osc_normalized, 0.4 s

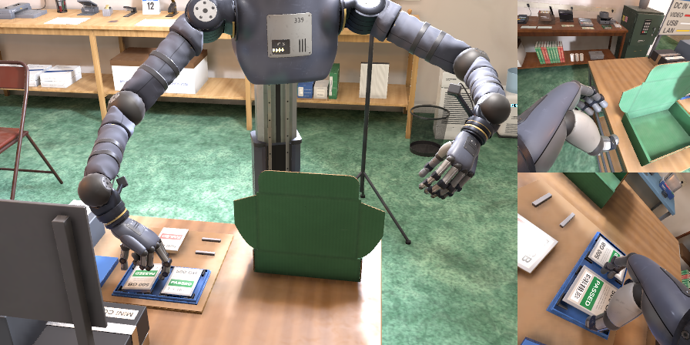R 542 -428 45, 0 -11 -99, 33 94 -10, 77, tips 15 0 124, 24 92 125, 6 93 125, -10 40 66, -22 40 59. L 585 216 236, -22 -63 -74, -94 33 0, 50, tips 15 -14 124, 21 -79 125, 4 -79 126, -12 -80 122, -27 -82 109. Camera 1660 -313 836, -88 13 -45, 15 99 -2

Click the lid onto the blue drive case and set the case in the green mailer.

[-0.016, -0.045, -0.065, 0.000, 0.000, 0.000, -0.61, 0.000, 0.000, 0.000, 0.000, 0.000, 0.000, 0.000, 0.000, 0.000, 0.000, 0.000, 0.000, 0.000, 0.000, 0.000, 0.000, 0.000, 0.000, 0.000, 0.000, 0.000, -0.04, 0.000, 0.000, 0.000, 0.000, 0.000, 0.000, 0.000, 0.000, 0.000, 0.000, 0.000, 0.000, 0.000, 0.000, 0.000]
